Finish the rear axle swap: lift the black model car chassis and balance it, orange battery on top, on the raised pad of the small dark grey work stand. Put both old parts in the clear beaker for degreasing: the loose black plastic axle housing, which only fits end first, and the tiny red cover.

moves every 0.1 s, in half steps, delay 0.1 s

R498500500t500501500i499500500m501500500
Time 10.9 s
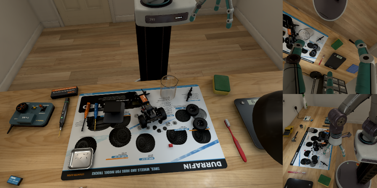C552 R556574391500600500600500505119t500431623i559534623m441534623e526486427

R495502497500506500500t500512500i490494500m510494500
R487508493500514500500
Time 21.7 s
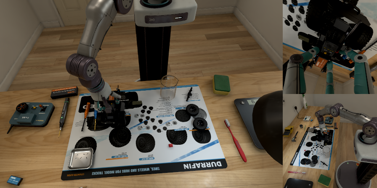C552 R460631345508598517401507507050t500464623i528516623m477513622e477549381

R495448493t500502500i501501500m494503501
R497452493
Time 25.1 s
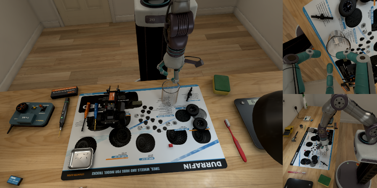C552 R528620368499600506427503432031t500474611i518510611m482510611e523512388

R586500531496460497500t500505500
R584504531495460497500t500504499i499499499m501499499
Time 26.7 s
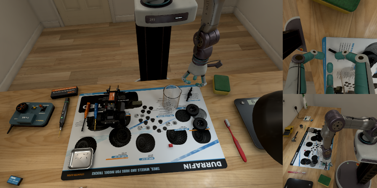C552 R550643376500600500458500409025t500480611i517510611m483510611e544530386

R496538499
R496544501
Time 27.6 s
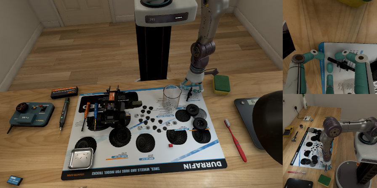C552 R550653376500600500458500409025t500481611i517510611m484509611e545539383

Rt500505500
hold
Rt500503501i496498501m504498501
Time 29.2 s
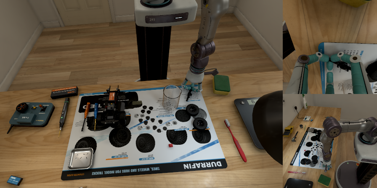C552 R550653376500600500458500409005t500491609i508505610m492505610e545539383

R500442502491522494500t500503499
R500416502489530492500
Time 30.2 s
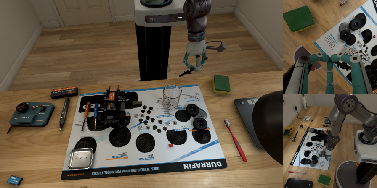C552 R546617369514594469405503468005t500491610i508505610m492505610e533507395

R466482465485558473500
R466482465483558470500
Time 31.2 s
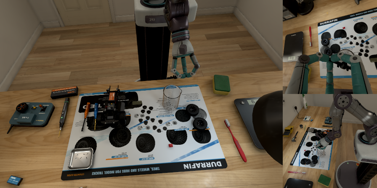C552 R532607349515571431437560549005t500491610i508505610m492505610e522510390

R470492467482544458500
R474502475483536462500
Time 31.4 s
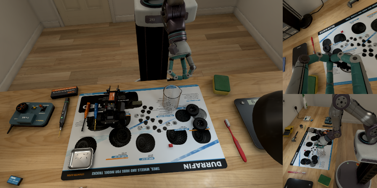C552 R529606346514566426451569553005t500491610i508505610m492505610e521512388

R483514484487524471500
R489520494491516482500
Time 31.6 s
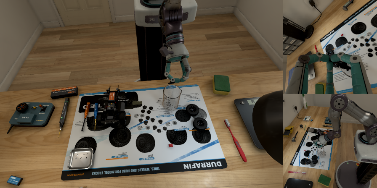C552 R527607344513559421469578554005t500491610i508505610m492505610e520516385

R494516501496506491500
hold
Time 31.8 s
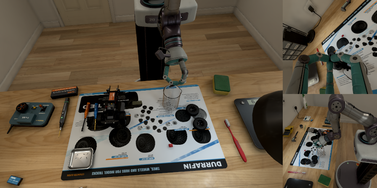C552 R527609343513558419474580553005t500491610i508505610m492505610e520519383

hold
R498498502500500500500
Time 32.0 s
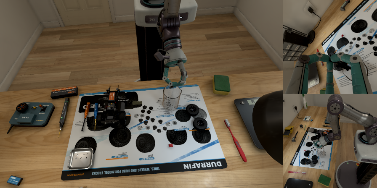C552 R527609343513557419474581553005t500491610i508505610m492505610e520520383

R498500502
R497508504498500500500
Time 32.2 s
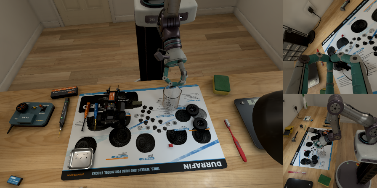C552 R527609343513557419474581553005t500491610i508505610m492505610e520520383

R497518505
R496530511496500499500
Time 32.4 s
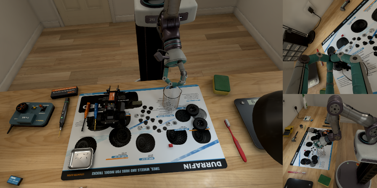C552 R527611344513557419474581552005t500491610i508505610m492505610e520522381

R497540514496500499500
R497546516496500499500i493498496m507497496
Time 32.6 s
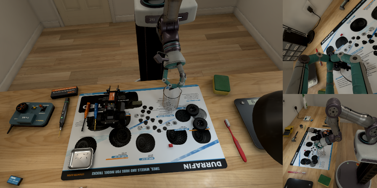C552 R527616345513555418474582551005t500491610i508505610m492505610e520528379

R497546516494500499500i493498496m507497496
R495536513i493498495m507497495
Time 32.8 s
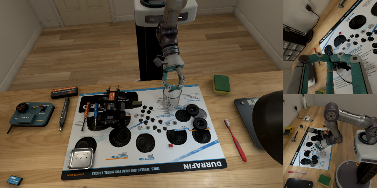C552 R526620347513554417474583549005t500491610i508505610m492504610e521535376

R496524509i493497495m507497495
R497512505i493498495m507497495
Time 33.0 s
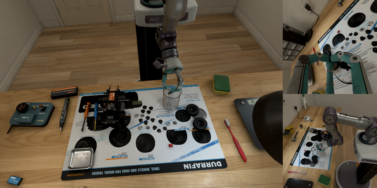C552 R526623347513553416474583549004t500491610i508505610m492504610e521539375

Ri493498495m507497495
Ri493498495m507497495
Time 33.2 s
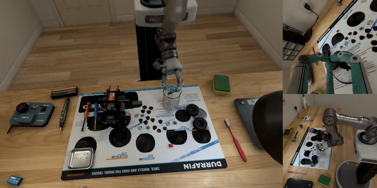C552 R526623347513553416474583549004t500491610i508505610m492504610e521539375

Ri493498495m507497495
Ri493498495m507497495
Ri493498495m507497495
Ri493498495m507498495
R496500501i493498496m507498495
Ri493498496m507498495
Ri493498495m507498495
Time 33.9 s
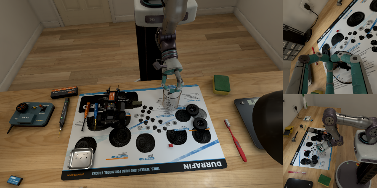C552 R526623347513553416474583549004t500491610i508505610m492504610e521539375

R498498502i493498495m507498495
Ri493498495m507498495
Rt500501499i496499498m504499498
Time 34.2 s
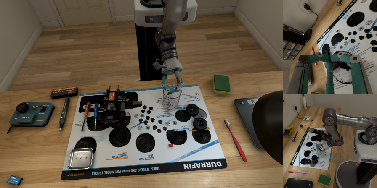C552 R526623348513553416474583549004t500491610i508505610m492504610e521539375

R498498502t500501500i500500501m501500500
Rt500498500i502501500m498501500
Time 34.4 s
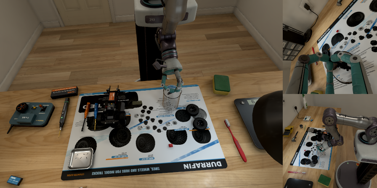C552 R526623348513553416474583549006t500491610i509505611m492505611e521539375

Rt500496500i504502500m496502500
R498498500t500493500i505503499m495503499
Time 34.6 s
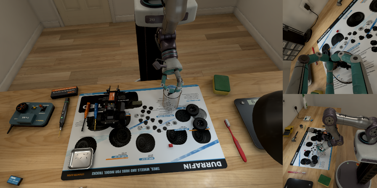C552 R526623348513553416474583549009t500489610i510506611m490505610e521539375

Ri505503500m495503500
Rt500496501i503502501
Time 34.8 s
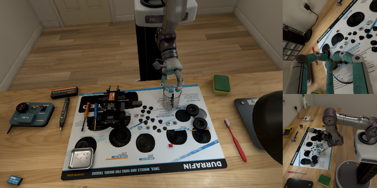C552 R526623347513553416474583549016t500485610i513507610m487507610e521539375

Rm498501501
hold
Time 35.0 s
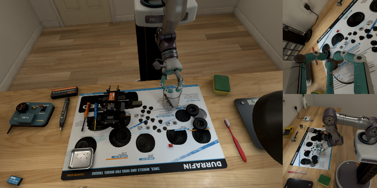C552 R526623347513553416474583549020t500483611i514508611m486508611e521539375

hold
R499490494t500498500i502501500m498501500
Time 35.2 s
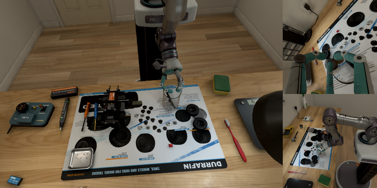C552 R526623347513553416474583549020t500483611i514508611m486508611e521539375

R499480484499498504500
R496474469502490519500
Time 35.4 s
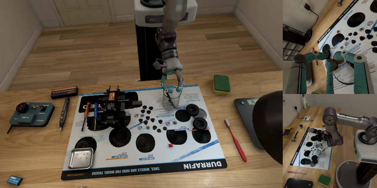C552 R526620345513554417472583549023t500482611i516509611m484509611e521536376

R493476456509480535500
R490484449515472548500
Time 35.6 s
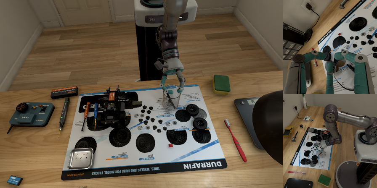C552 R526618340511559420456575549024t500481611i516509611m484509611e520530378

R486492448516464554500
R486496448517460556500
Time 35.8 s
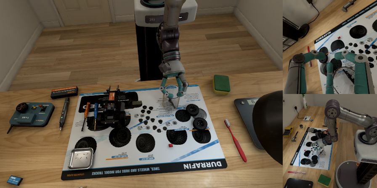C552 R525618336510563423441566547024t500481611i516509611m484509611e518525380

R485498450520456555500
R485498450520454553500
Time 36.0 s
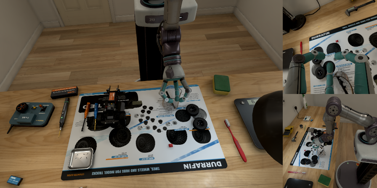C552 R524618331508570429423549540024t500481611i516509611m484509611e517522381

R483498450520452551500
R483498450521450549500
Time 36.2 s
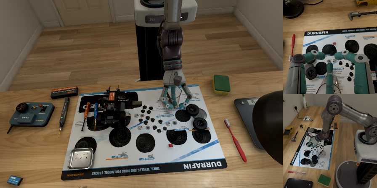C552 R522618324506577437407527524024t500481611i516509611m484509611e516522381

R485500450522448545500
R487502453520446543500
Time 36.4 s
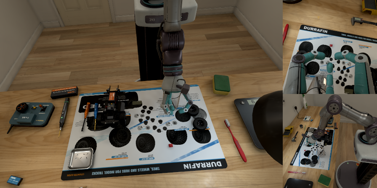C552 R521619320505581442402514512024t500481611i516509611m484509611e515523381

R487506455521444539500
R489534465521442537500
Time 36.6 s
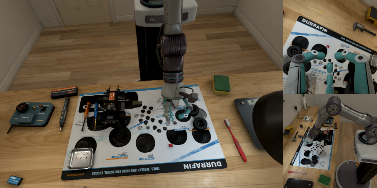C552 R520619315503586449400499492024t500481611i516509611m484509611e515526379

R492564480520442533500
R496582491517448526500
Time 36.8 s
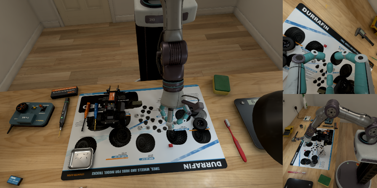C552 R519626312503590457405489471024t500481611i516509611m484509611e514533376

R496582497515458519500
R498564502510470512500
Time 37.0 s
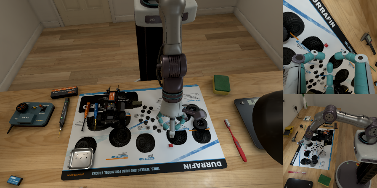C552 R519635312502593462412484456024t500481611i516509611m484509611e514542374

R499540504505480507500
R499516504501490504500
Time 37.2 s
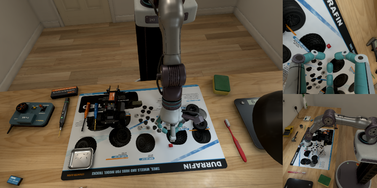C552 R519639312502594465416483449024t500481611i516509611m484509611e514546373

R500504502
R498500502500500500500
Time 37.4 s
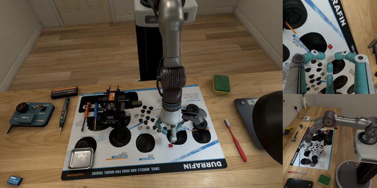C552 R519640312502594465417482447024t500481611i516509611m484509611e514547373

hold
R498498502
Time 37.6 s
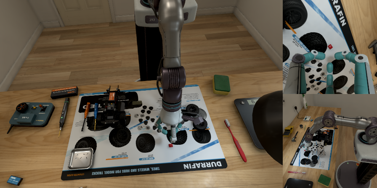C552 R519640312502594465417482447024t500481611i516509611m484509611e514547373

hold
hold
R500498502
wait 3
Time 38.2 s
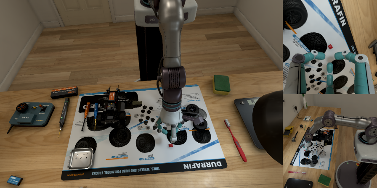C552 R519640312502594465417482447024t500481611i516509611m484509611e515547373

R500504490496500499500t500506500i496497500m504498500
R501512476492500498500
R501526455488500500500
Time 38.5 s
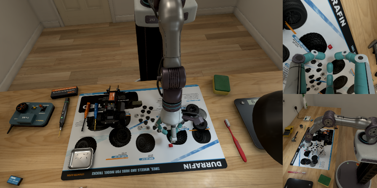C552 R520641310502593463417481448018t500485611i514508611m486508611e515550373

R501538445484500499500t500504500i495497500m504498500
R501546464t500503500m504498500
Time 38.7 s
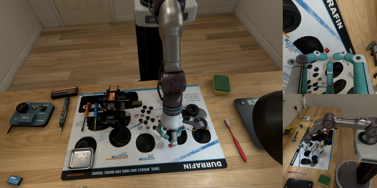C552 R520644305502592460417480448015t500487611i512507611m487507611e515559373

R500544492498500500500t500503500m504498500
R497528526516500501500t500503498i495497497m505497497
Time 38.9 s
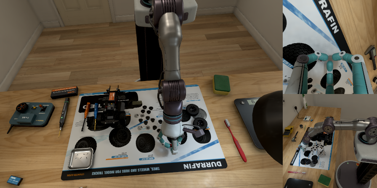C552 R520649302503590457417478449010t500489611i510506611m489506611e515566373

R496512552532500502500t500499500i499499500m501500500
R495500564538500502500t500504497i494496495m506497496
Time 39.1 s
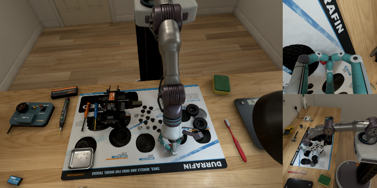C552 R520652305502593464417482448005t500491610i508504610m492505610e515566373

R495500566538500502500t500499501i501500501m499501501
R495500556532500502500t500502499i498499498m502499499
